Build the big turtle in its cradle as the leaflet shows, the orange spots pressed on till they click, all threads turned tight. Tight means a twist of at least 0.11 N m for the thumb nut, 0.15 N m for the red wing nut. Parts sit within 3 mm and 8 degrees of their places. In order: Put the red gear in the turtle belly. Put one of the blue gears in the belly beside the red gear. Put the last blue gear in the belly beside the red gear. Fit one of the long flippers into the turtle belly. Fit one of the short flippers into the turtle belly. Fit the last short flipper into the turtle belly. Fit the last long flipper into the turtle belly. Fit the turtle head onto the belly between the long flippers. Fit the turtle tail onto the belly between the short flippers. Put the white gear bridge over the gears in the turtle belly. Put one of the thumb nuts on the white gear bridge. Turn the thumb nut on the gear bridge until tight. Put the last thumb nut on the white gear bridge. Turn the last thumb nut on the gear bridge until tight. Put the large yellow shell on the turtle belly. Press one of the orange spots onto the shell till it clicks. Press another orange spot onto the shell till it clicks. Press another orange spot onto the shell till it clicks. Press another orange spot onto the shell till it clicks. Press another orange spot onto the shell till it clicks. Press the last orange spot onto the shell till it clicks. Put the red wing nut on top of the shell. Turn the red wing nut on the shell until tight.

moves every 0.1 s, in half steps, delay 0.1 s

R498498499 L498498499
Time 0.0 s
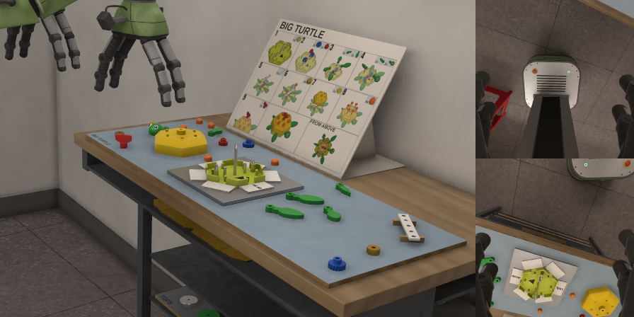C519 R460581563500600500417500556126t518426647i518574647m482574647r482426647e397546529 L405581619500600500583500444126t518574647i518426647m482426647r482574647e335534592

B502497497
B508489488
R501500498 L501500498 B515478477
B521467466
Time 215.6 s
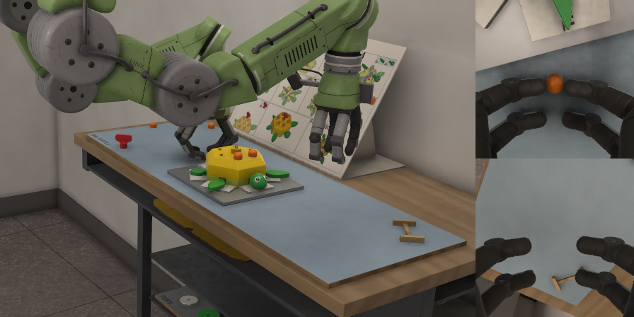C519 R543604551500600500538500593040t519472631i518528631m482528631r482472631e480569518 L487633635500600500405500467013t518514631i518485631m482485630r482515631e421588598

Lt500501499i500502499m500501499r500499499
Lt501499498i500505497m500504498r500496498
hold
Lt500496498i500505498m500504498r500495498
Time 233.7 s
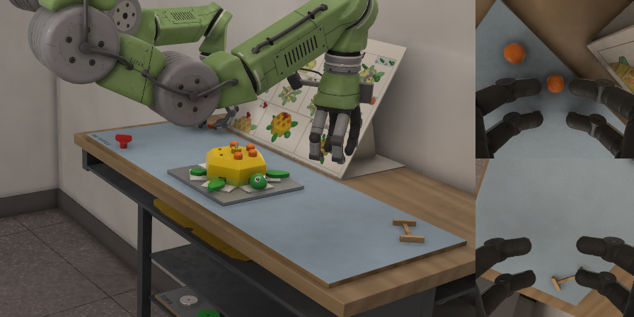C519 R543604552500600500538500593040t519472631i518528631m482528631r482472631e480569518 L487633689500600500598500481023t519520631i518480631m482481631r482520630e436559631

hold
hold
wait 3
L497496497
hold
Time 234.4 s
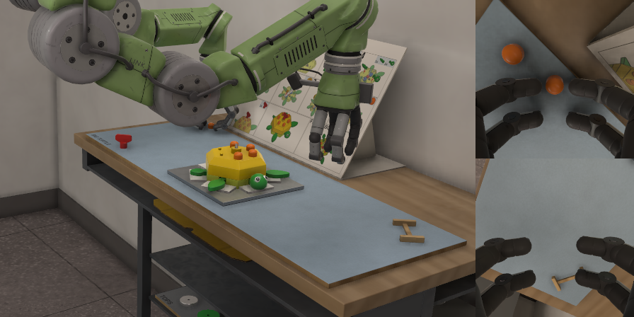C519 R543604551500600500538500593040t519472631i518528631m482528631r482472631e480569518 L487633689501600500598499481023t519520631i518480631m482481631r482520630e436559631

L499498498
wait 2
Lt500497499i500503500m500503500r500498500
Lt500494499i500505500m500505500r500495500
Lm500505500
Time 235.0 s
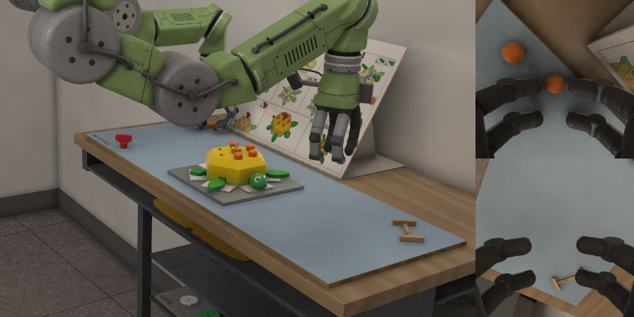C519 R543604551500600500538500593040t519472631i518528631m482528631r482472631e480569518 L487633689501600500598499481021t519518631i518481631m482482631r482519630e436559631

Li500505500m500505500r500495500
Lt500498500i500505500m500505500r500495500
Lt500498500i500505500r500495500
Lt500502500i500501499m500501499r500499500
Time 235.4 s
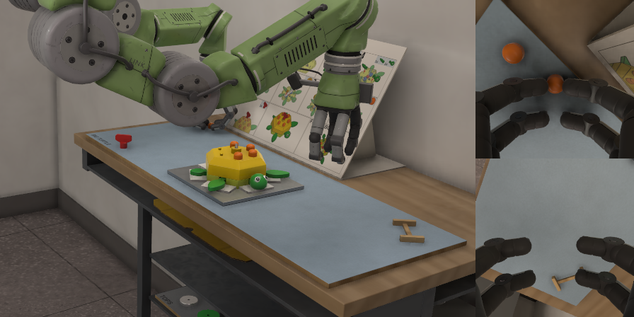C519 R543604551500600500538500593040t519472631i518528631m482528631r482472631e480569518 L487633689501600500598499481011t519514630i518487631m482488631r482513630e436559631

Lt500499498i500505497m500504497r500497498
Lt500496497i500509495m500508495r500494496
Lt500496498i500505497m500505497r500496497
Lt499494498i500508497m500505498r500495498
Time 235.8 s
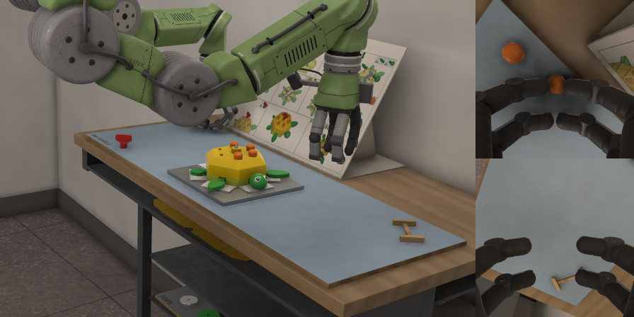C519 R543604551500600500538500593040t519472631i518528631m482528631r482472631e480569518 L487633689501600500598499481011t519515630i518488630m482493628r482508628e436559631

Lt499493497i500509496m500504499r500496498
Li500510495m500505498r500495498
Lt500492496i500512494m500506498r500494498
Lt501491495i500513493m500506497r500493497
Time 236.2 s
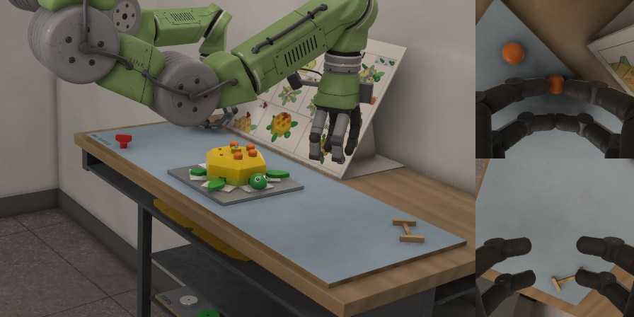C519 R543604551500600500538500593040t519472631i518528631m482528631r482472631e480569518 L487633689501600500598499481011t518514630i518487631m482495627r482507628e436559631

hold
L499496498
L497482495t500492496i500512494m500506497r500494497
L498468485500504500500t499493496m500505497r500495497
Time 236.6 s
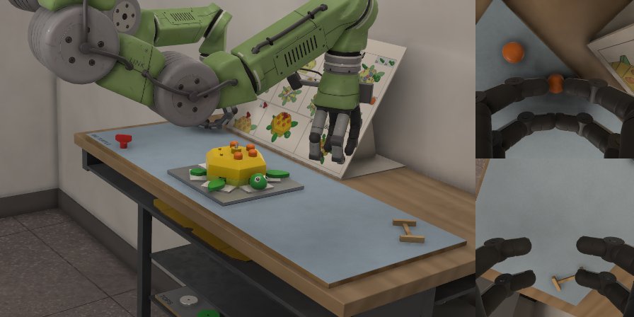C519 R543604551500600500538500593040t519472631i518528631m482528631r482472631e480569518 L487633688500600500598500481010t519514631i518487631m482495628r482507628e436559631

L502460449500512500500i500511495m500504498r500495498
L504458412500520500500t499494496r500496498
L503462393499524502500t500494497i500510495m500503499
L504468389499524502500i500509495r500497499
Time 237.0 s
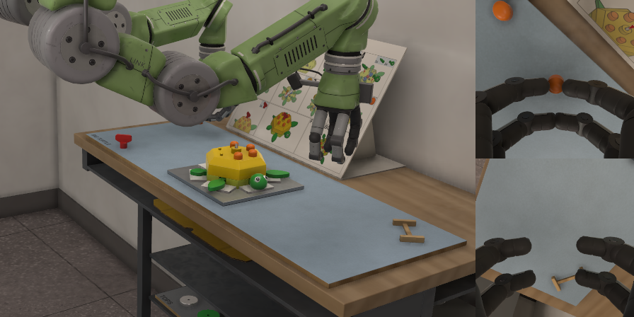C519 R543604552500600500538500593040t519472631i518528631m482528631r482472631e480569518 L488624676501600501596499471010t518514631i518487632m482495628r482507629e433563623

L506472390499526502500t500495497m500502499r500498499
L506474391498526501500i500508495
L506474391498526501500m500501499
L506474391498526501500t500496498i500508496r500498499
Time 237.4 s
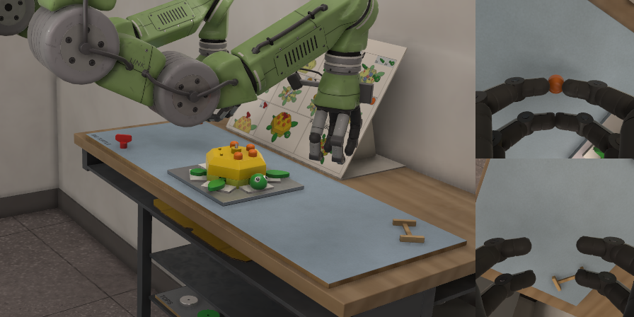C519 R543604551500600500538500593040t519472631i518528631m482528631r482472631e480569518 L489618652501600501588500453010t518514631i518487632m482495629r482507629e427567608

L506474391498526501500
L504474389498526501500
L504474389498526501500i499507496
L506476391498526501500
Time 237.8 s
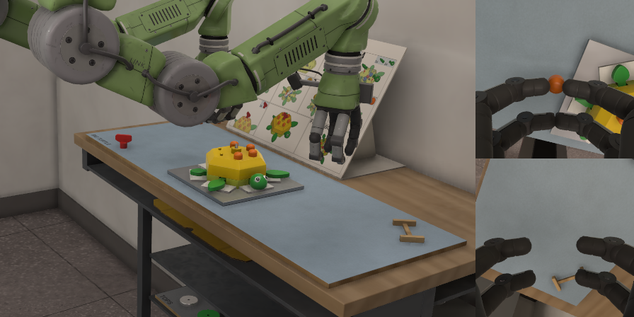C519 R543604551500600500538500593040t519472631i518528631m482528631r482472631e480569518 L490612628501600501578500437010t518514631i518488632m482494628r482507629e422567597

L507480392498526501500
L506486390499526502500
L506504391499526502500
L505520402498524501500e492504475
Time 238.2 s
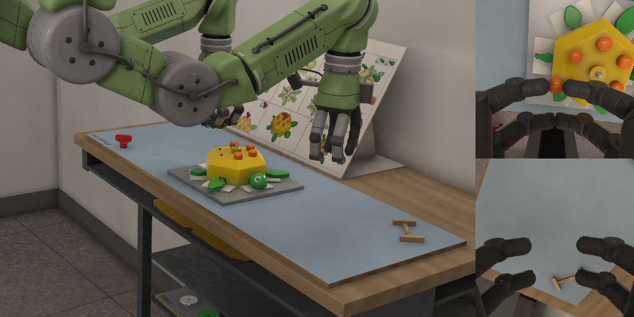C519 R543604551500600500538500593040t519472631i518528631m482528631r482472631e480569518 L491609605501600501564501423010t518514631i518488631m482494628r482507629e418566589

L501532436498516501500e494510486
L500534471498506499500e495516495
L498522491t501495497i499507496
L498506499i499507496
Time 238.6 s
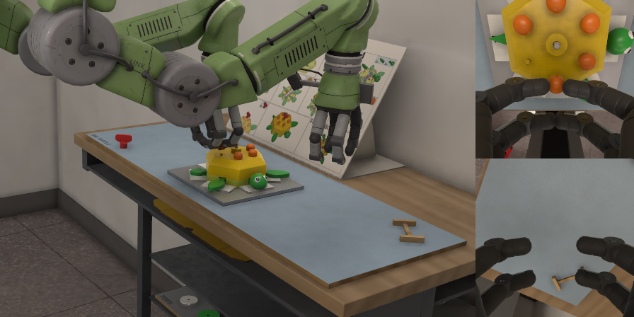C519 R544604551500600500538500593040t519472631i518528631m482528631r482472631e480569518 L492615593500600501556501417010t518514631i518488631m482494628r482507629e417568586

Li499507496
Li499507496
Li499507496
L499502498i499507496
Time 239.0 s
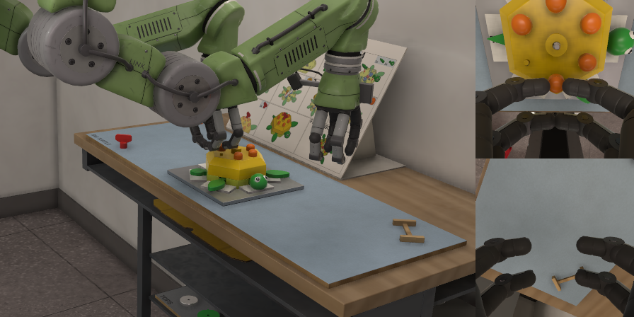C519 R543604551500600500538500593040t519472631i518528631m482528631r482472631e480569518 L492616593500600500556500417010t519514631i518488631m482494628r482507629e417569586

L499506498i499507496
L498508499i499507496
L498508499i499507496m500502499
L498510499i499507496
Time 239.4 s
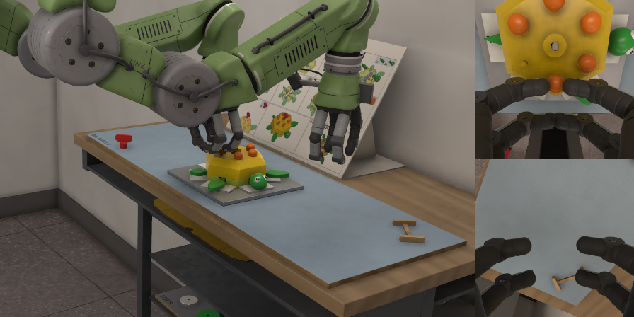C519 R543604551500600500538500593040t519472631i518528631m482528631r482472631e480569518 L492617593500600500556500417010t519514631i518488631m482494628r482507629e417569585

L498510499i499507496
L498510499i499507496
L496514501t499494497i499509496m500503498r500497498
L496516501i499510496m500505498r500496498
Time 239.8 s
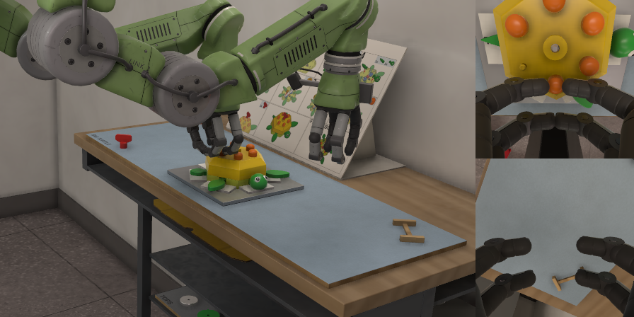C519 R543604551500600500538500593040t519472631i518528631m482528631r482472631e480569518 L492619593501600501556500417011t519514630i518487631m482494628r482507629e416570585

L496518501t500493497i499512495m500506497r500494497
L496516501t500492496i499513494r500494496
L496516501i499514494m500507496r500493496
Lt500491496i499514494
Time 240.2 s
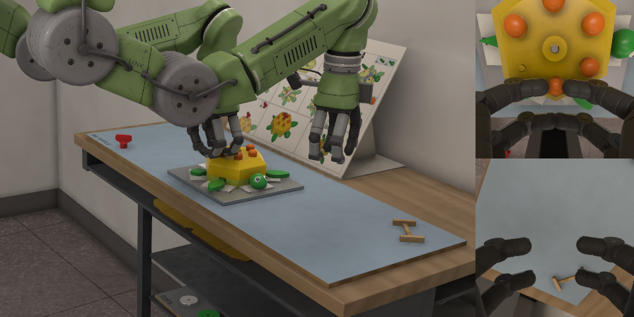C519 R543604551500600500538500593040t519472631i518528631m482528631r482472631e480569518 L492619593502600501556500417011t518514630i518487630m482495628r482507629e416571585

Li499514494
L496514501t500493498i499511496m500505497r500495497
L496508501t500498499i500504499m500502499r500498499
L496500501t500501500i500500501m500499500r500501500
L496496501t500502500i500499500r500501500
L496490501t500502500i500497500m500498500r500502500
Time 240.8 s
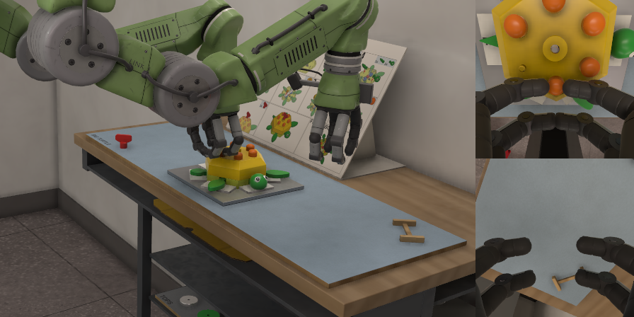C519 R544604551500600500538500593040t519472631i518528631m482528631r482472631e480569518 L492619593501600501556500417011t518514630i518487630m482495628r482508629e416571585

L496478501t500503500i500496500m500498500r500502500
L495466511t500505500i500494500m500492500r500508500
L490466549500494500500t500504500i500496500m500489501r500509501
L485474589500486500500t500502501m500490502r500508502
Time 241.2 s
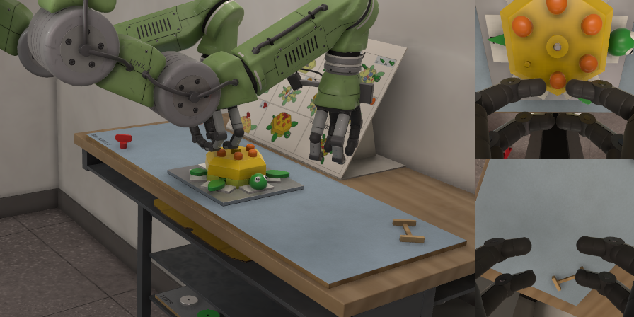C519 R543604551500600500538500593040t519472631i518528631m482528631r482472631e480569518 L492615594501600500556500417018t518518630i518484630m482492628r482511629e416568586

L484492610499484502500t500500501m500493502r500505501
L482506615500484500500r500503501
L483514614500484500500
L483516614502484501500
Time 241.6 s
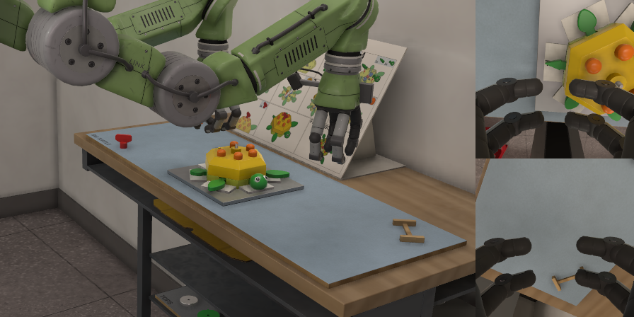C519 R544604551500600500538500593040t519472631i518528631m482528631r482472631e480569518 L489613616500600499565499424023t518520631i518481630m482482630r482519630e417566591

L481518613502484501500
L481518611502482499500
L483518614502482499500
L483518614502484501500
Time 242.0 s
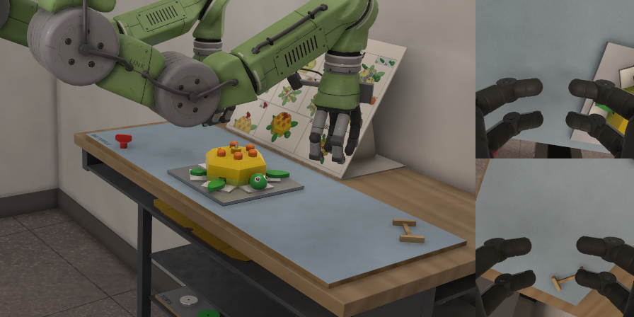C519 R543604551500600500538500593040t519472631i518528631m482528631r482472631e480569518 L485617644500600499575499434023t518520631i518481630m482481630r482519631e422566603

L484516616502484501500
L485516614502484499500
L483516614504484499500
L483516612504484499500
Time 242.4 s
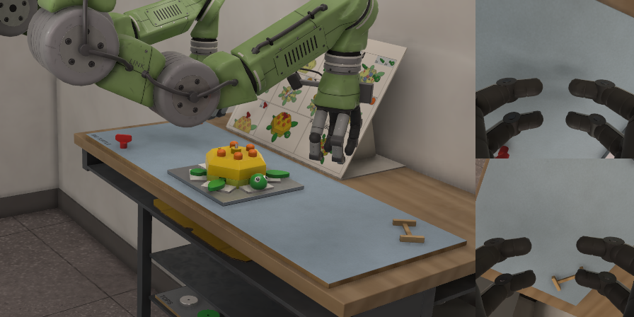C519 R543604551500600500538500593040t519472631i518528631m482528631r482472631e480569518 L482621666500600498582499443023t518520631i518481630m482481630r482519631e426564614

L485516612502484499500
L484516608502484499500
L487510582502488499500
L494506550503492497500
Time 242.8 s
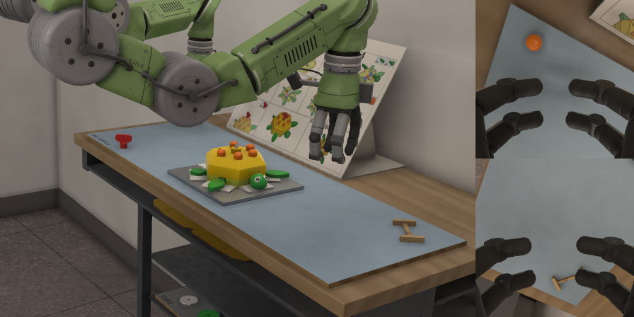C519 R543604551500600500538500593040t519472631i518528631m482528631r482472631e480569518 L479625690499600499588500453023t518520631i518481630m482481630r482519631e431558631

L498500522
L499498504
hold
L501498498502500501500
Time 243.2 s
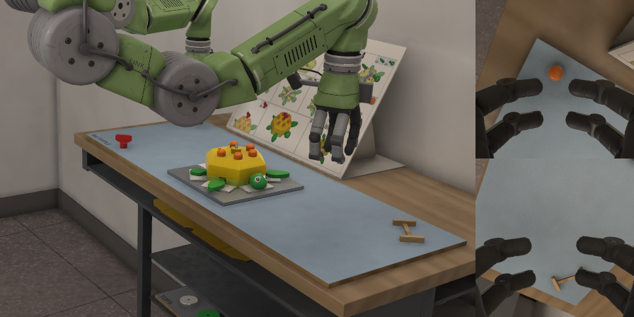C519 R543604552500600500538500593040t519472631i518528631m482528631r482472631e480569518 L478626698500600499590499456023t518520631i518481630m482481630r482519631e432555636

L501498498
hold
L499500498
L499508498
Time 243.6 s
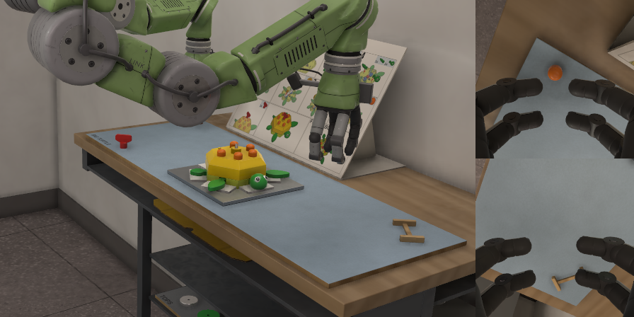C519 R543604552500600500538500593040t519472631i518528631m482528631r482472631e480569518 L478626698500600500590500456023t518520631i518481630m482481630r482519631e432555636

L499520498
L499526498
L499526498
L499520498
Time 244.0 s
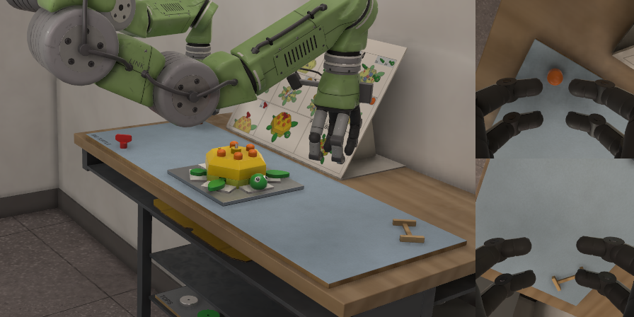C519 R543604551500600500538500593040t519472631i518528631m482528631r482472631e480569518 L478630698500600500590500456023t518520631i518481630m482481630r482519631e433556636

L500512500
hold
L499500498
hold
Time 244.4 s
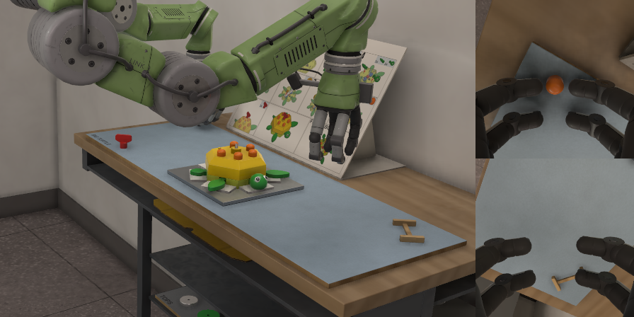C519 R543604552500600500538500593040t519472631i518528631m482528631r482472631e480569518 L479633698500600500590500456023t518520631i518481630m482481630r482519631e433556637

hold
Lt500496500i500502500m500503500r500497500
Lt500494500i500505500m500505500r500495500
hold
Lt500496500i500505500m500505500r500495500
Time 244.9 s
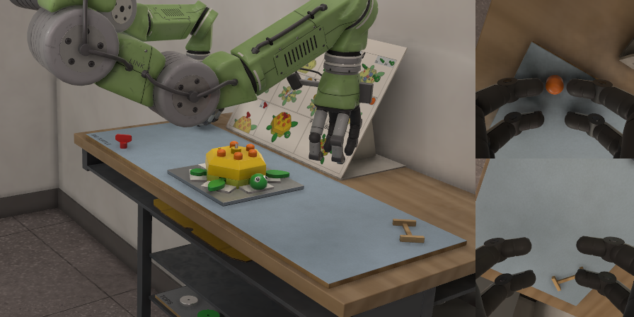C519 R543604551500600500538500593040t519472631i518528631m482528631r482472631e480569518 L479633698500600500590500456016t518515631i518484630m482484630r482516631e433556636

Lt500497500i500505500m500505500r500495500
Lt500502500i500501500m500501500r500499500
Lt500499498i500504498m500503498r500497498
Li500505497m500503498r500497498
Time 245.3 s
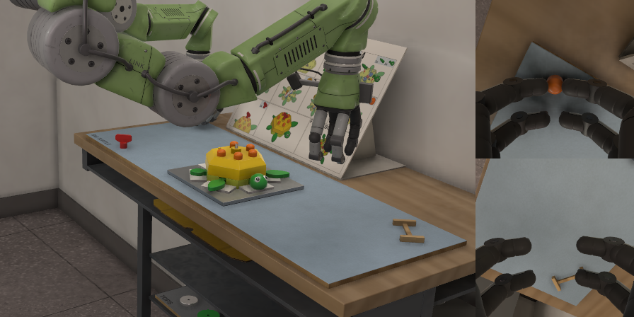C519 R543604551500600500538500593040t519472631i518528631m482528631r482472631e480569518 L479633698500600500590500456012t518515631i518486631m482488630r482512631e433556636

Lt500496498i500506498m500505498r500495498
Lr500496498
Lt500495498i500507497m500504498r500496498
Lt500494497i500508496m500504498r500496498
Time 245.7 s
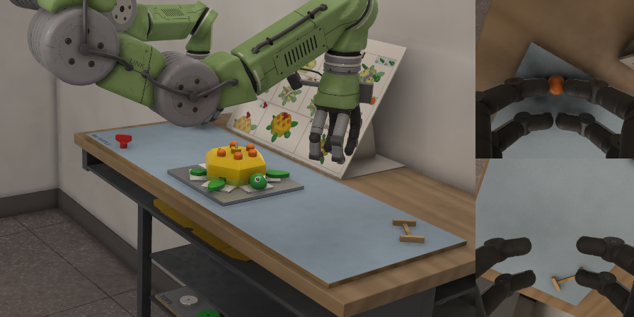C519 R543604551500600500538500593040t519472631i518528631m482528631r482472631e480569518 L479633698500600500590500456011t518514630i518487630m482492628r482508628e433556636

Lt500493497i500509495m500504498r500496498
Lt500492496i500510495m500505498r500495498
L497496497i500511494r500495498
L497482495t500492496i500512494m500506498r500494498
L499464489500504500500
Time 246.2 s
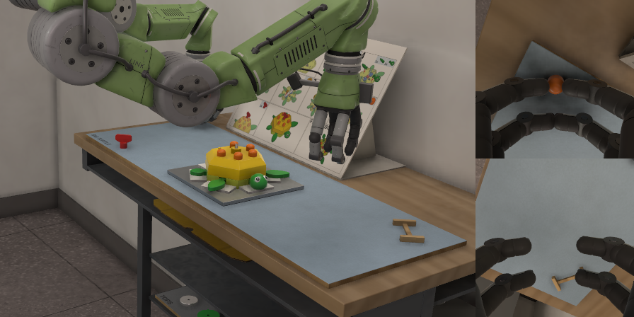C519 R543604551500600500538500593040t519472631i518528631m482528631r482472631e480569518 L478633698500600500590500456011t518514631i518487631m482494628r482506628e433557636

L503446461500516500500m500505497r500495497
L505438429500530500500t500493496i500511494m500504497r500496497
L510448405500540500500t500494497i500510495m500503498r500497498
L511464395499544502500i500509495m500502499r500498499
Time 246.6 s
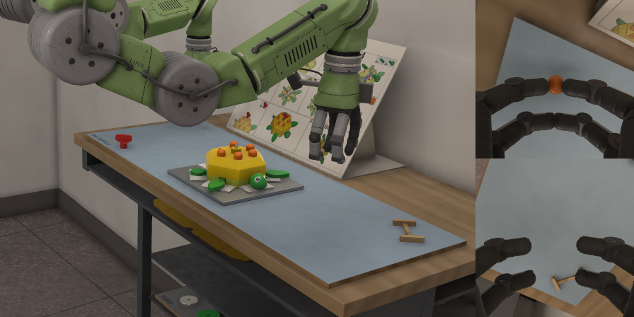C519 R543604552500600500538500593040t519472631i518528631m482528631r482472631e480569518 L479622688501600501582500443010t518513631i518487631m482494628r482506628e430559629

L511478393499546502500t500495497
L513484394498546501500
L513488394498548501500m500501499r500499499
L513490394498548501500i500508495
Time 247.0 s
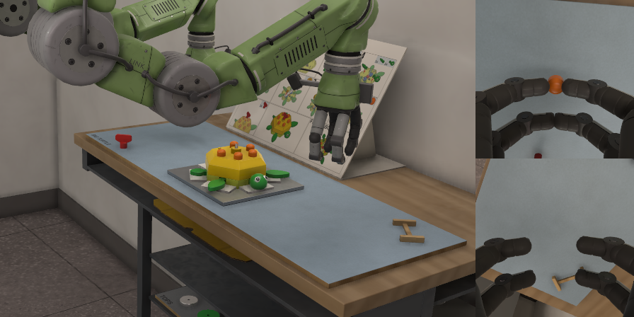C519 R543604551500600500538500593040t519472631i518528631m482528631r482472631e480569518 L482617664501600501558500418010t518513631i518487631m482494628r482506628e425563613

L514492392498548501500
L513492394498546501500m500502499r500498499
L515492394498546501500i500509495r500497499
L515490394499548502500t500494497m500503499
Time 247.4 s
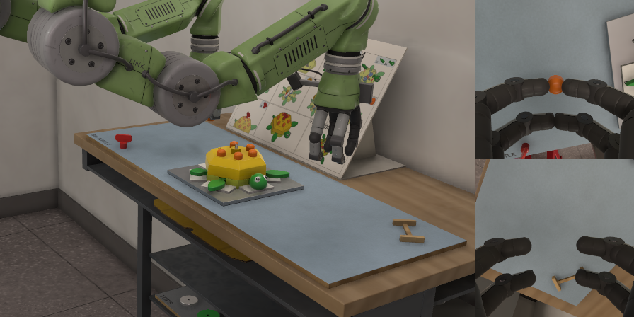C519 R543604551500600500538500593040t519472631i518528631m482528631r482472631e480569518 L485615639501600501521501402010t518513631i518487631m482493628r482507628e420564599

L515490394498548501500
L517492395498548501500
L517494395498548499500
L516498399498544499500
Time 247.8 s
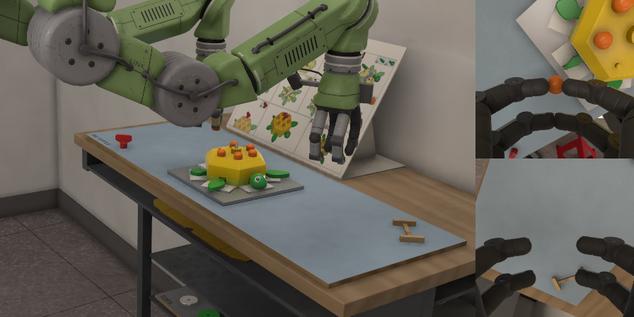C519 R543604551500600500538500593040t519472631i518528631m482528631r482472631e480569518 L489613616500600501485501401010t518514631i518487631m482494628r482506628e417563591

L512508429498530499500
L506518464498516499500t500495497i500508496m500501499r500499499
L502514486498508499500
hold
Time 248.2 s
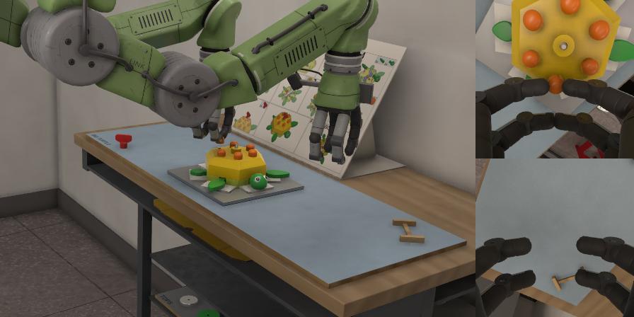C519 R543604551500600500538500593040t519472631i518528631m482528631r482472631e480569518 L491615605500600500470501405010t518514631i518487631m482493628r482507628e416564588

hold
hold
hold
L497504497i500509495m500503499r500497499
L497508497
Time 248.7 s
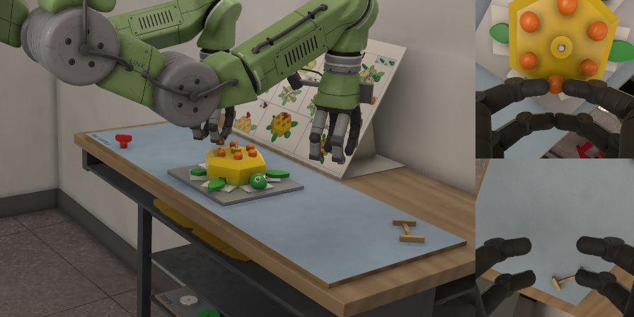C519 R543604551500600500538500593040t519472631i518528631m482528631r482472631e480569518 L491615605501600500470500405010t518514631i518487631m482493628r482507628e416564588

L497508497
L498508499m500502499r500498499
L498510499
L498510499
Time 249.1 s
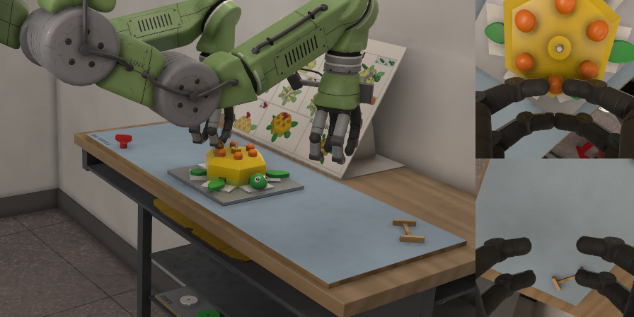C519 R543604551500600500538500593040t519472631i518528631m482528631r482472631e480569518 L491618605500600500470500405010t518514631i518487631m482494629r482507628e416565588

L498510499i500508496
L496514499
L496518499i500510495m500503498r500497498
L496518499t500494498i500511495m500504498r500496498
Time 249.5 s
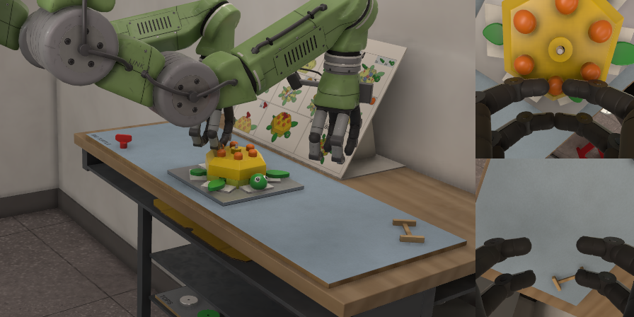C519 R543604551500600500538500593040t519472631i518528631m482528631r482472631e480569518 L491619605501600500470500405011t518514630i518487630m482494629r482507628e416566588

L496516499t500493498i500513494m500505497r500495497
Lt500492497m500506496r500494496
hold
hold
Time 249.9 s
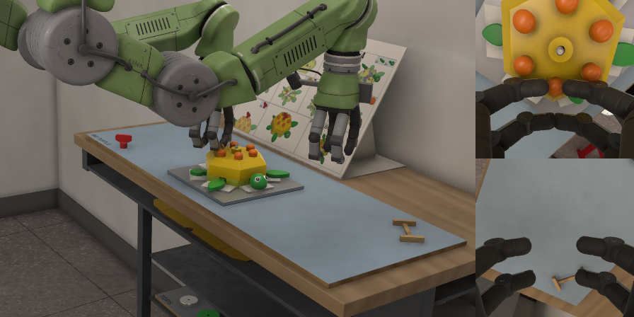C519 R543604551500600500538500593040t519472631i518528631m482528631r482472631e480569518 L491619605502600500470501405011t518514630i518487630m482494628r482506628e415566588

L496508499t500496499i500507497m500503498r500497498
L496500499t500500501i500501500m500500501r500500501
L496496499t500501500i500499500m500499500r500501500
L496492499501498502500t500502500i500498500m500498500r500502500
L494480498501494502500t500503500i500497500m500498500r500502500
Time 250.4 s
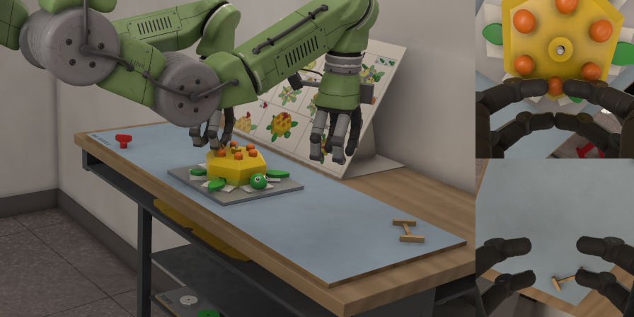C519 R544604551500600500538500593040t519472631i518528631m482528631r482472631e480569518 L491619605501600500470500405012t518514630i518486630m482493629r482507629e416566588

L492468500500484500500t500504500i500496500m500495500r500505500
L483472501500452500500i500496500m500491501r500509501
L474486505499418502500m500491501r500509501
L473496507500400500500r500506501
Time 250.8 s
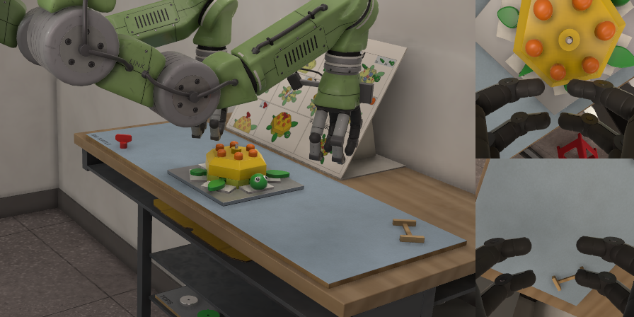C519 R543604551500600500538500593040t519472631i518528631m482528631r482472631e480569518 L488614605500600500496500400020t518518630i518482630m482487629r482513629e415565588

L475504508500396500500m500496501r500503501
L477506508500398500500
L481504509500398500500r500501501
L483504510500398500500
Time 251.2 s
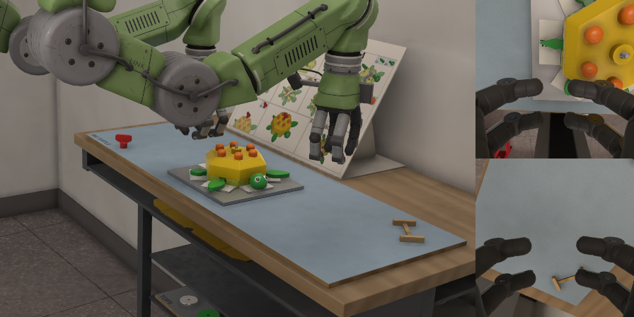C519 R543604551500600500538500593040t519472631i518528631m482528631r482472631e480569518 L483614607501600500574500433021t518519630i518481630m482482630r482518630e410570588

L484504512500398500500
L485506517500398500500
L486506519499396502500
L485504523500396500500
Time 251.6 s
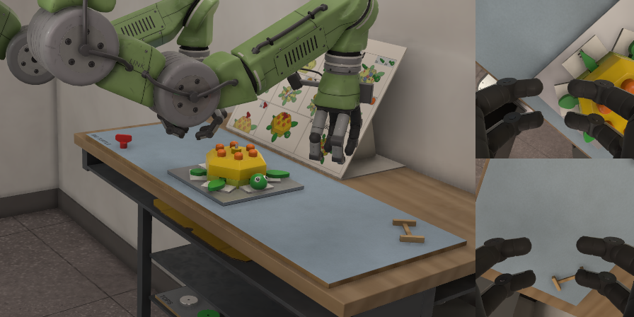C519 R543604551500600500538500593040t519472631i518528631m482528631r482472631e480569518 L480615610500600500600500495021t518519630i518481630m482482630r482518630e409573588

L485504525500398500500
L484506529500398500500e498510506
L483506531500398500500e498504506
L481504532500398500500e496502505
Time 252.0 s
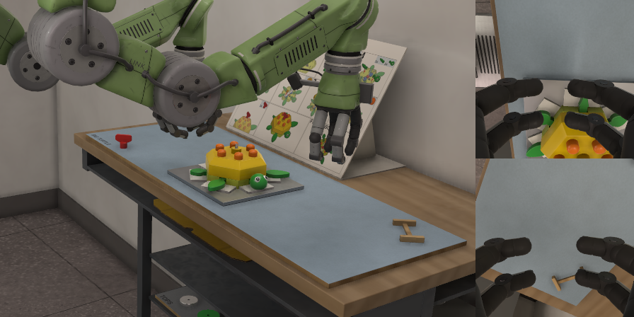C519 R543604551500600500538500593040t519472631i518528631m482528631r482472631e480569518 L478617616500600500575500567021t518519630i518481630m482482630r482518630e409577589

L478504535500398500500e496504505
L473504536500398500500e495506505
L471506536500396500500e493504504
L469504535500398500500
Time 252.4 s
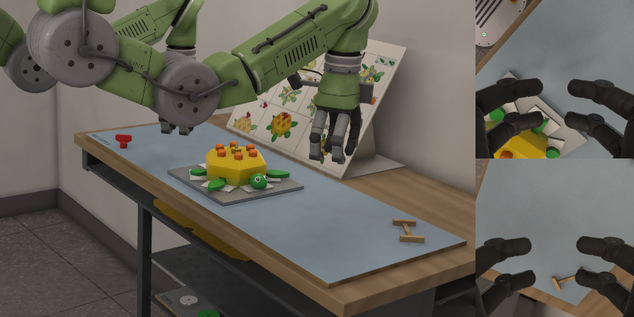C519 R543604551500600500538500593040t519472631i518528631m482528631r482472631e480569518 L473618624500600500506500600021t518519630i518481630m482482630r482518630e407578590

L467504536500398500500
L463504535500398500500e491506502
L462504533499398502500e488498499
L458504530499398502500e488502499
